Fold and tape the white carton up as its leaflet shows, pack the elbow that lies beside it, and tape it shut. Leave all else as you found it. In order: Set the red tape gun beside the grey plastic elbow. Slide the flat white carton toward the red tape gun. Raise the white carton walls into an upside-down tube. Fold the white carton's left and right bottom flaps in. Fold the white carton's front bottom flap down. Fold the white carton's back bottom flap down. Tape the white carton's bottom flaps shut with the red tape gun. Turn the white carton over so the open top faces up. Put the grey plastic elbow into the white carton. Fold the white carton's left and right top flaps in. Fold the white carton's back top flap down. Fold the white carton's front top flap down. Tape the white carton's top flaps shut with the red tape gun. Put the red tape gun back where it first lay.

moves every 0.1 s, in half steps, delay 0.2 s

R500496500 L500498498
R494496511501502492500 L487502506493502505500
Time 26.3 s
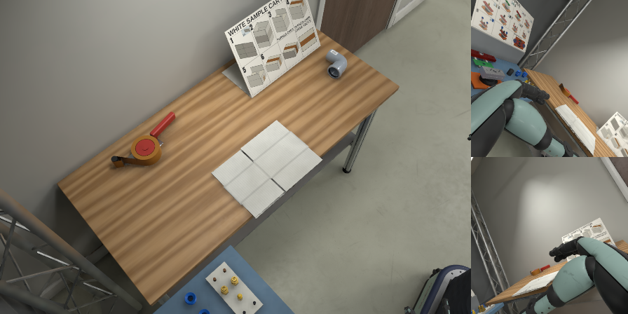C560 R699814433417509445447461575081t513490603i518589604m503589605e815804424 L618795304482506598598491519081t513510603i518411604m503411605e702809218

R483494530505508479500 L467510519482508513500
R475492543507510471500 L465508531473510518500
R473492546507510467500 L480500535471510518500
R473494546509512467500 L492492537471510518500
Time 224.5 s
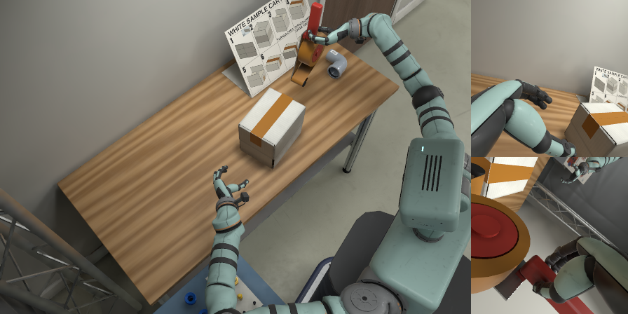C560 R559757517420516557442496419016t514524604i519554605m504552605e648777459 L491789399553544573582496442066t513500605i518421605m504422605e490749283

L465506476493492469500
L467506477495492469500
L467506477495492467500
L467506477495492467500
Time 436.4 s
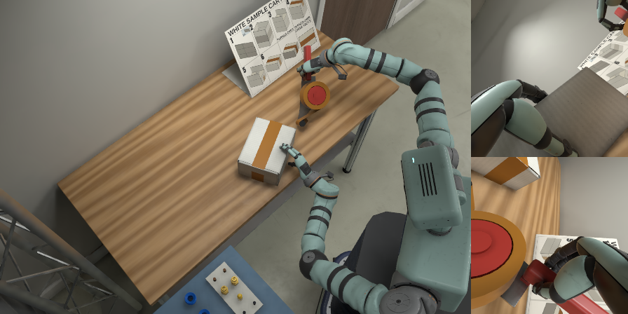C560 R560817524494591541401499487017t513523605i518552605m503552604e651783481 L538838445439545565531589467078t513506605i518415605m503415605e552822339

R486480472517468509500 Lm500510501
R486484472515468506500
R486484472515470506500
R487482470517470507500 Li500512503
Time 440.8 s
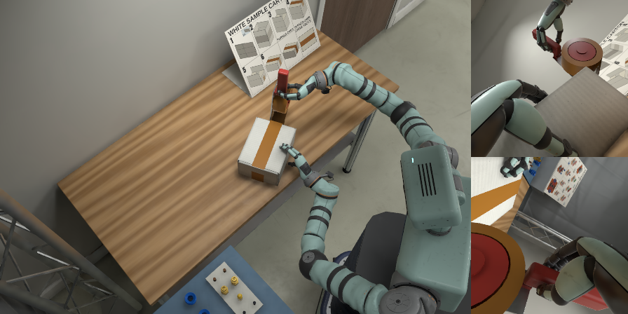C560 R533793483408525531464480409016t507525603i518551605m505555605e643817472 L538838445439545565531589467078t513506605i518415605m503415605e551822339

Rt510525490 Li500512503
R500496498498500502500t511529488i500483493m500487494
R497496491487500504500t512532486i500481492m501486494 Lm500510501
R496496487476500508500t512533485
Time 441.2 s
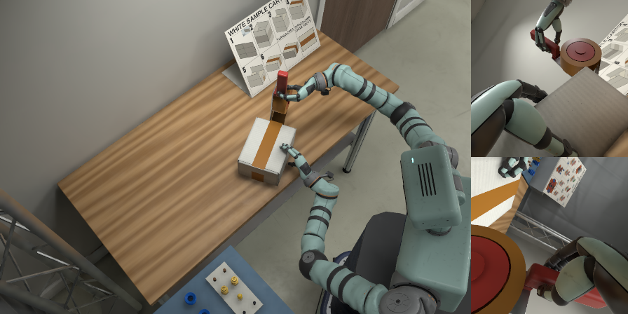C560 R533793482408525531464479409016t507524603i517551605m503555605e643817472 L538838445439545565531589467078t513506605i518415605m504415605e551822339

R496496485472500512500
R496494485470500513500t513533485m499485493 Li500512502
R495494483470500513500t515533484
R494494485472500512500t518533484m498483492
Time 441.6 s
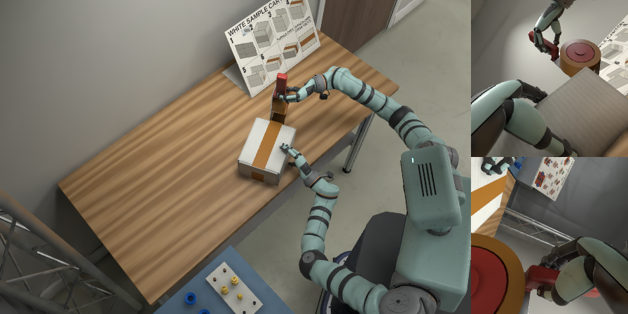C560 R532793480407524527465465413015t506524603i523547604m506556606e642821470 L538838445439545565531589467078t513506605i518415606m503415605e551822339

R498488490483500507500
R499480494t522533483m497482491
R501474494t524534483i494486492m497481491
R501474496
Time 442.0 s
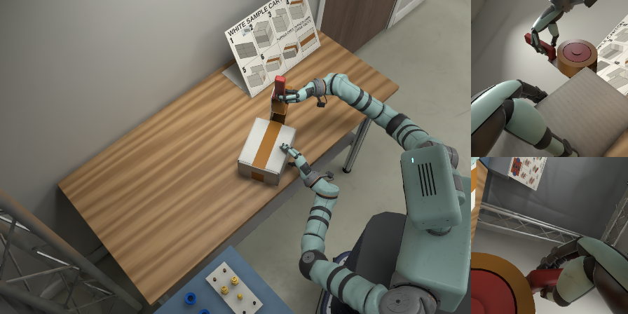C560 R531792478405522524468447421013t502525602i523545604m507557606e640826467 L538838445439545565531589468078t513506605i518415606m503415605e551822339

R499474496
R499474496t525534483i498486493
R501482496 Li500512501
R501490496e499496504
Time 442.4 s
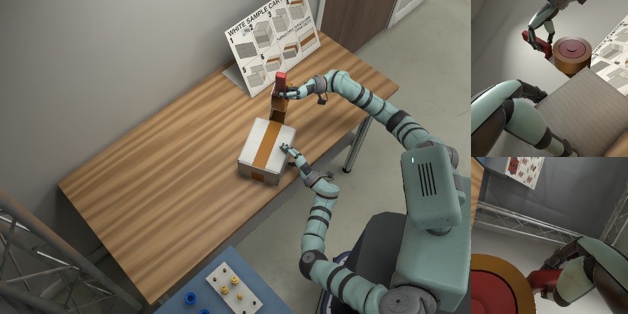C560 R531787478405522524468448421014t501525602i518547604m507556606e640823469 L538838445439545565531589468078t513506605i518415606m503415605e551822339

Rm497481490e500498502
hold
R501498496i497485492m497480489
R501510496 Li500511502
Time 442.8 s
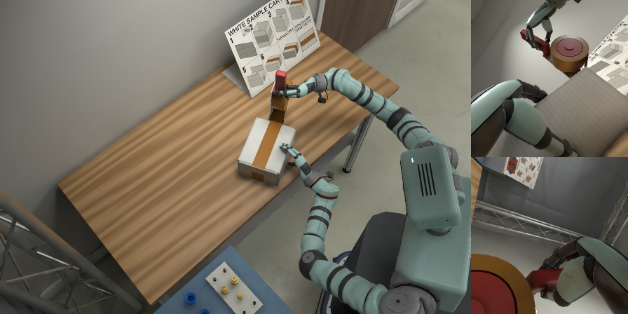C560 R531785478405522524468447421014t501525602i519546604m508556606e640822470 L538838445439545565531589468078t513506605i518416605m503415605e551822339

R501524496i496484492m495479489
R498530498i494483491m494479488
R498530498496498501500 Li499512503
R501518496491498503500i498486493m497480489
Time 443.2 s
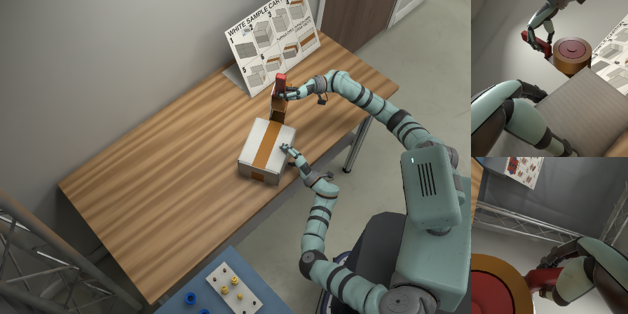C560 R532788478405521524468447421013t503525603i522546604m510556606e640824468 L538838445439545565531589467078t513506605i518415605m503415605e551822339

R501504496489500504500i500490495m501486493
R499498496487500506500t528537482i501493496 Li500512502m500511501
R499496496485500506500m501484492
R501486496t528536483i500490495m500482491
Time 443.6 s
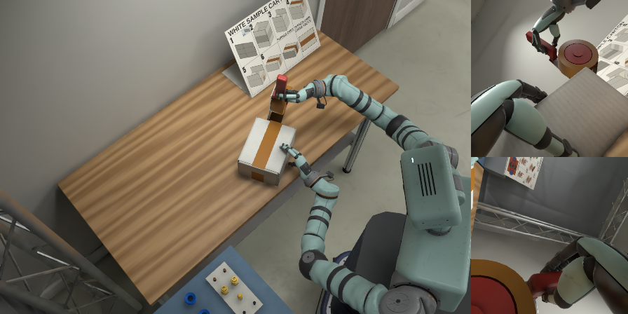C560 R532793478405521523469445423015t498523602i516545603m502555605e640828465 L538838445439545565531589467078t513506605i517415606m503415605e551822339

R501476494m499483491
R499472494
R499472496i500489495m499481490
R501472496495498503500m499484492 Lm501510500
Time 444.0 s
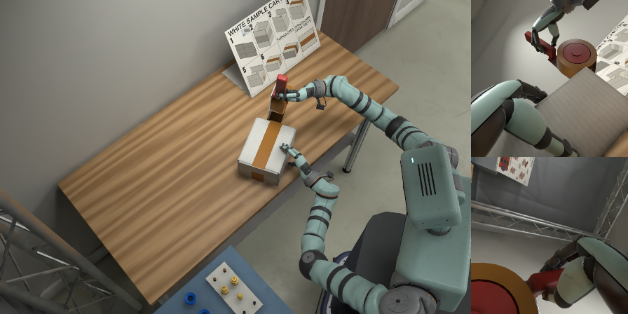C560 R532791478405521522470440426014t499524602i517546604m505556606e640828465 L538838445439545565531589467078t513506605i517416605m503415605e551822339

R501472496 Li501512502
R499480496
R499490496496500501500
hold
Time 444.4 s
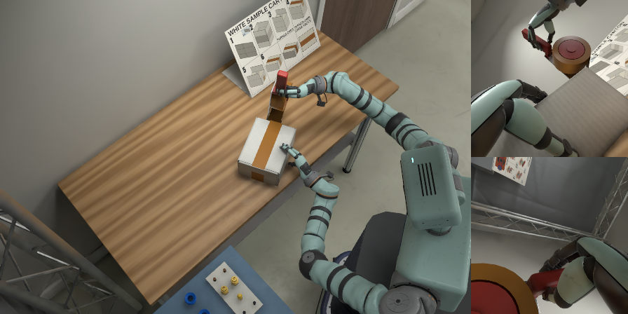C560 R532786478404520521471440426014t498524602i518545604m504557606e639825467 L538838445439545565531589468078t513506605i518416605m503415605e551822339

hold
R503490496504500499500 Li500511502
R506486499513500496500
R508484499515498494500i499489494m500482491
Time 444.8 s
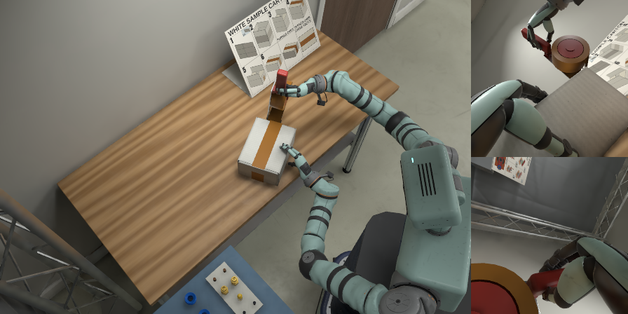C560 R531786478405521522470440426014t499524602i518545604m504557606e639825468 L538838445439545565531589468078t513506605i518416605m504415605e551822339

R508486499515498494500 Lm500510501
R506486501517500493500
R504484501522500491500e507464519
R502484500524500492500
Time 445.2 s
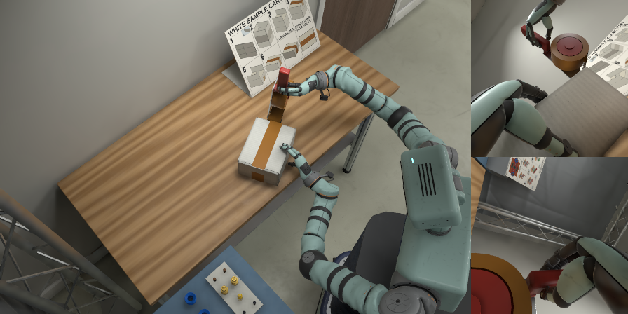C560 R533784479405522524468451419016t502523603i517547604m504556606e641820471 L538838445439545565531589468078t513506605i518415605m504415605e551822339

R500486500524500492500t522536482i499485493
R499486496522500491500
R498488490522500489500
R496490487522500489500 Li499511502
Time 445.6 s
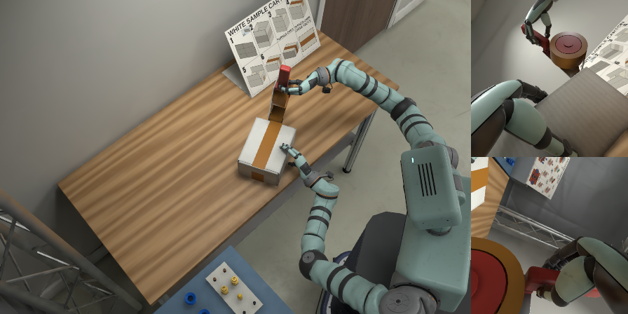C560 R533782480407524528465470411017t507523604i517549604m504555605e642812475 L538838445439545565531589468078t513506605i518415605m503415605e551822339

R494490485520500491500t518536482m500486493
R490494474515500494500
R487498466511500496500
R484500461509500497500t517536482m502488494
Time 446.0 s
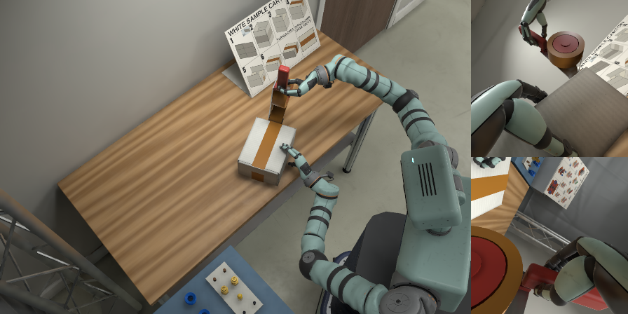C560 R533780478409526533463489408017t511522604i516550604m503553604e642804478 L538838445439545565531589468078t513506605i517415605m503415605e551822339

R484500461507500497500
R484500459507500497500
R484500459507500497500i501484493m500486493 Li500512502
R484498461507498497500
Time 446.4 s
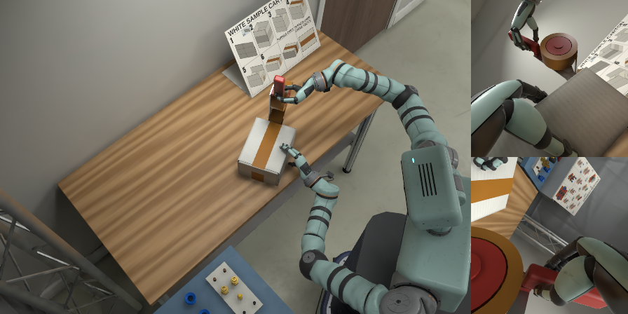C560 R529780471410526536463499407017t511522604i516549604m503554605e640800479 L538838445439545565531589467078t513506605i517415605m503415605e551822339

R484496461507498497500
R484496459506500499500i498483492
R484498457506500499500
R484502461507500497500
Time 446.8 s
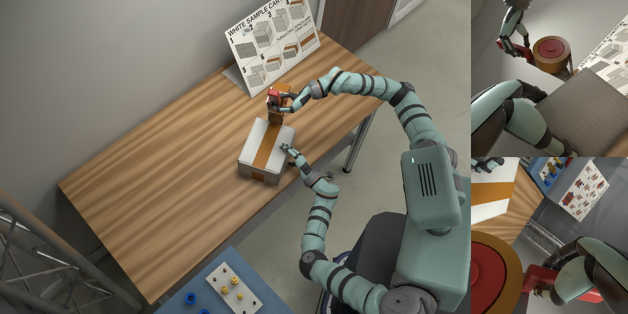C560 R526781463411526538463507407018t510522604i519549604m502555605e636797479 L538838445439545565531589467078t513506605i517415605m503415605e551822339

R485508465507500497500
R485508467507498497500
R485508467507498497500
R485510465507500497500
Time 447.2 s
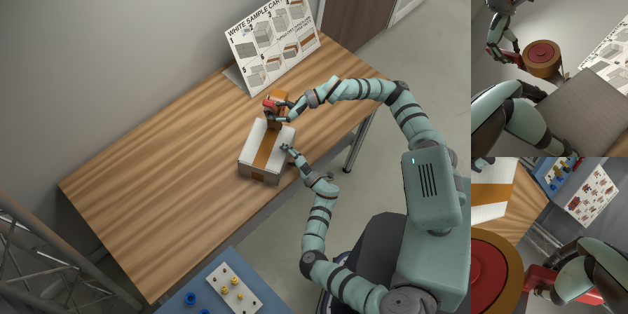C560 R523781454412525540463516408017t510522604i519549604m501555605e631795479 L538838445439545565531589467078t513506605i518415605m504415605e551822339

R485510465507500497500 Lm500510500
R485508465507500497500
R485508463507500497500
R484506457505500497500
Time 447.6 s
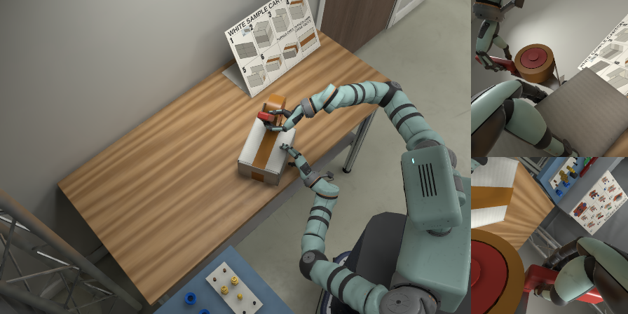C560 R520783447412524542464524410018t510522604i519549604m501555605e624795478 L538838445439545565531589467078t513506605i518415605m504415605e551822339

R481504453502500498500
R481504451502500500500
R482504449502498500500
R482504449500498498500
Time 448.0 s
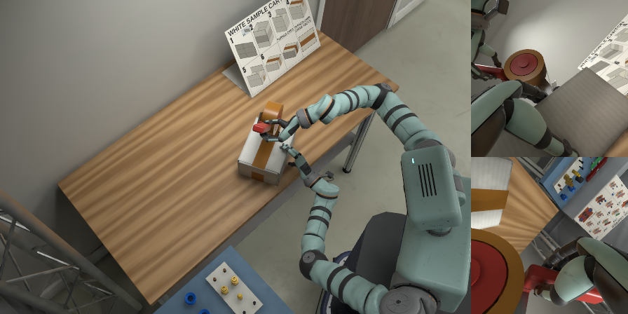C560 R516784439413524544464531412018t510522604i519549604m501555605e616795476 L538838445439545565531589467078t513506605i518415605m503415605e551822339

R482504449500500498500
R482502449502500500500
R481502451502500500500
R481502453500500500500e458512471
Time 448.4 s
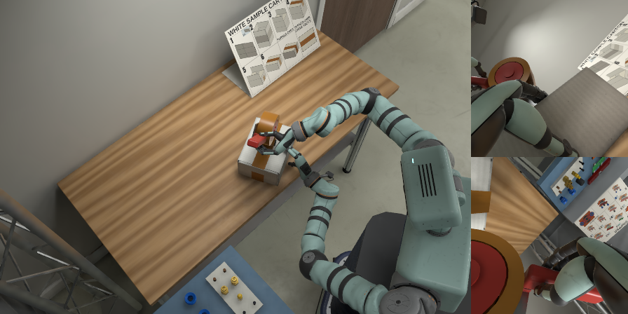C560 R512786428414524544465535413018t510522604i519549604m501555605e606795471 L538838445439545565531589467078t513506605i518416605m503415605e552822339

R482502457500500500500e462512472
R484504457502498498500e466508472
R484504457
R484504459500500500500
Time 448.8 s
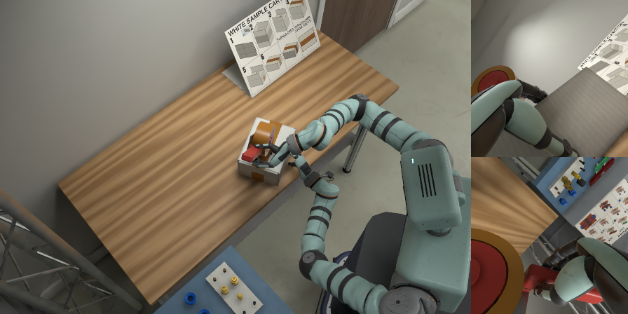C560 R508786418414524545465539415018t510522604i519549604m501555605e596796465 L538838445439545565531589467078t513506605i518415605m503415605e552822339

R486502461500500500500
R492500474
R497498491498500502500 Li500511502
Lm500510501
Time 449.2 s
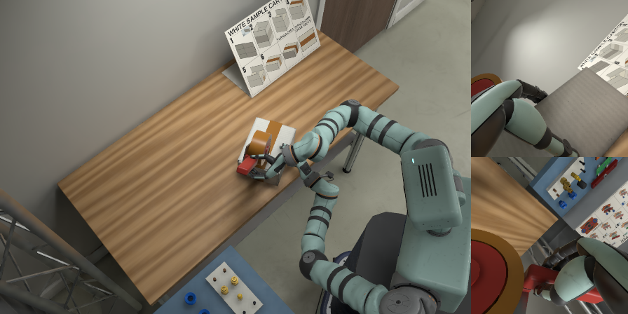C560 R505788409414524546466542416018t510522604i519549604m501555605e589795459 L538838445439545565531589467078t513506605i518416605m503416605e552822339

hold
R498500498
R496500489
R495502481498500502500
R493502477500500500500
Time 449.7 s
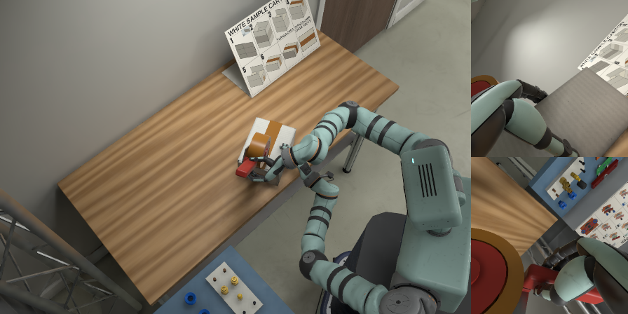C560 R504787408414523546466542416018t511522604i519549604m501555605e588795458 L538838445439545565531589467078t513506605i518415605m504415605e552822339

R493500479
R496498485
Lm500510501
hold
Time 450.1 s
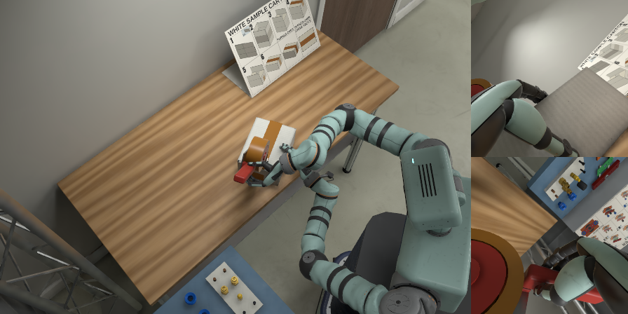C560 R503788403414523546467544417018t511522604i519549604m501555605e585795455 L538838445439545565531589467078t513506605i518415605m504415605e552822339

hold
R497508491510500498500t517535484i498484493 Li500511501
R495518483524500492500t516533485i497485493m502485493
R491520478526500488500t515532486 Lm500510500
R491520478526500488500m502486493
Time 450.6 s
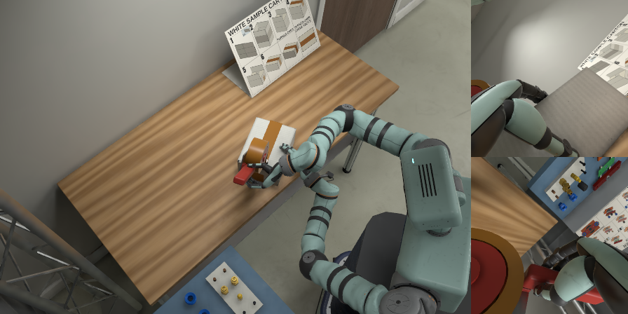C560 R503789402415522547467548418018t511522604i520549604m501555605e584794454 L538838445439545565531589467078t513506605i518416605m504415605e552822339

R493518479528500490500t515531487i501489496m502487494 Li499511502
R495518481528500490500i503490497m502488494
R493518481528500488500
R493518479526500488500t512530488i500487495
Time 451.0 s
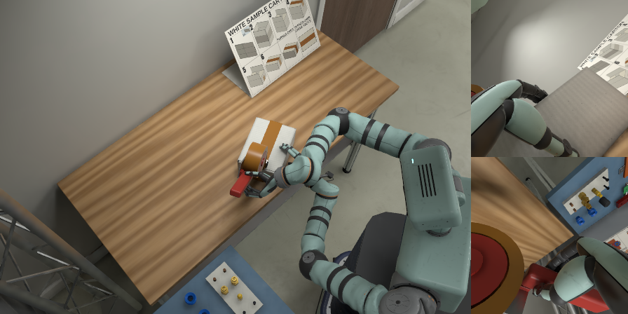C560 R501794398417518552473568432018t512521604i514550604m502553604e578790448 L538838445439545565531589467078t513506605i518416605m504415605e552822339

R495520481526500488500t511529488i499485494 Li499511503
R496522485526500490500t510528488
R496520487526500490500t509528488
R496522487526500490500
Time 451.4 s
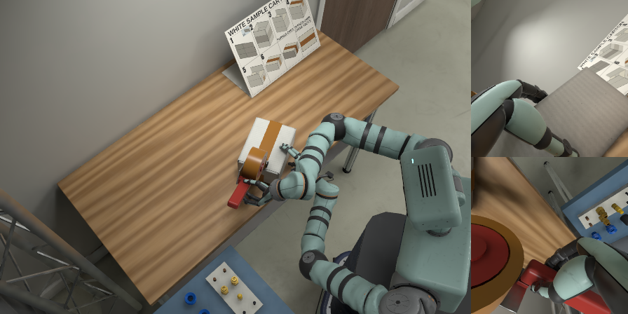C560 R499798394418514556480584449017t516523604i517551605m502554604e573787440 L538838445439545565531589467078t513506605i518415605m504415605e552822339

R496522485526500490500t507527489 Li500511502
R496522485526500490500
R496522487526500490500t504527489
R496522487526500490500
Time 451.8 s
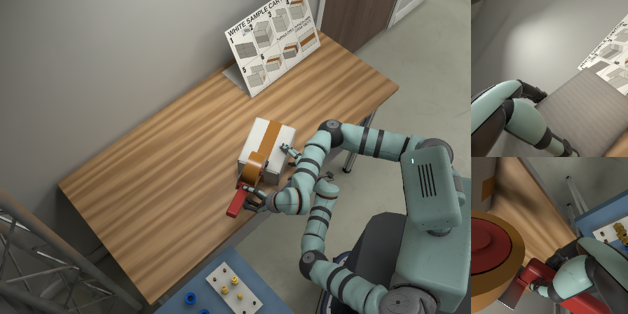C560 R498803391419508558487594469017t519523604i517552605m502552604e569786433 L538838445439545565531589467078t513506605i518415606m503415605e552822339

R496522487528500488500 Li499511501
R498522490530500488500t501526489m502490495
R499522492530500488500
R499524492530500488500t499525490i500483493
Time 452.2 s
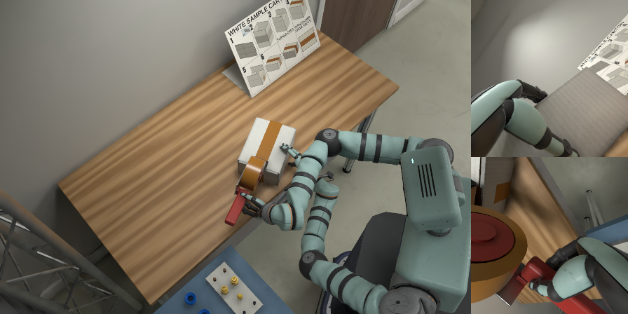C560 R497809388420502560496599491016t520524604i517552605m502551604e567786424 L538838445439545565531589467078t513506605i518415605m504415605e552822339

R499524494528500488500 Li500511502
R499520496526500488500t496524491
R500510498517500493500
Rt494524491i500482493m500492496
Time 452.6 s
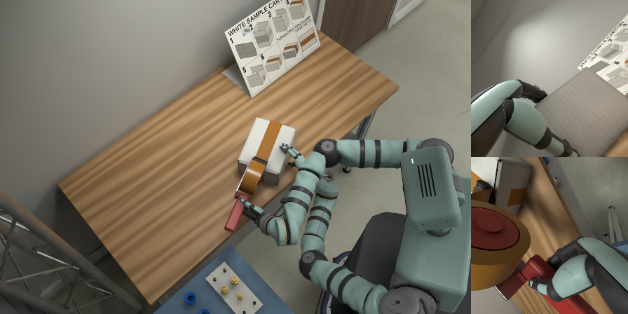C560 R496814387420496560505599514014t522525604i517553606m504551604e565787416 L538838445439545565531589467078t513506605i518416605m504415605e552822339

hold
Rt492524491
hold
Rt491524490i500481492 Lm500509501
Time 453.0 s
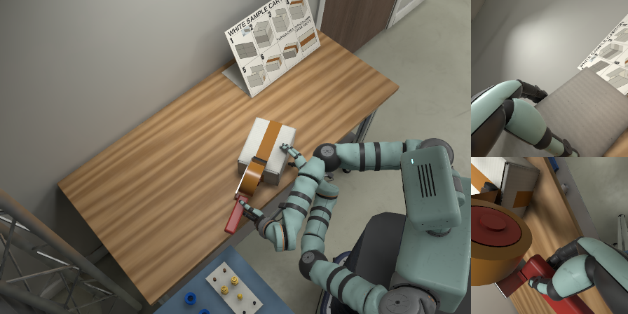C560 R496816386420494559508597521014t522525604i517553606m503550603e565788414 L538838445439545565531589467078t513506605i518415605m504415605e552822339

R504498503
Rt490524490 Li499511503
Lm499510501
hold
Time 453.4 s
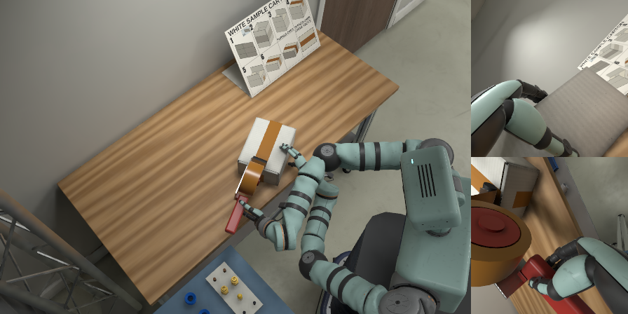C560 R496816387420494559508597521014t521525604i519554606m503550603e565788414 L538838445439545565531589467078t513506605i518415605m504415605e552822339

Rt488524489
hold
R500496498 Li499511502
R498496490t487524490i498481493
R495494483 Li499511501
